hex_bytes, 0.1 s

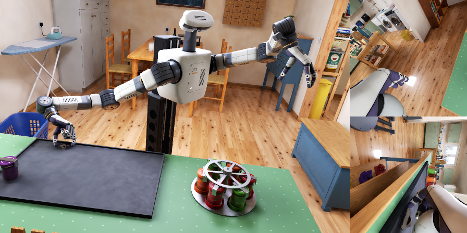R -457 663 1046, 15 64 -75, 98 0 20, 36, tips 14 12 125, 14 82 125, 6 44 74, -10 40 66, -22 39 60. L 522 270 1040, 0 100 0, -75 0 66, 96, tips 15 12 123, 21 -106 124, 4 -106 125, -13 -107 122, -28 -104 102. Base. Camera 684, 4 42 91, 100 -9 0

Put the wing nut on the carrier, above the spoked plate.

7FF8048107F88028019E6800800800800800800800800800800800800800800800800800800800800800000800800800800800800800800800800800800800800800800800800
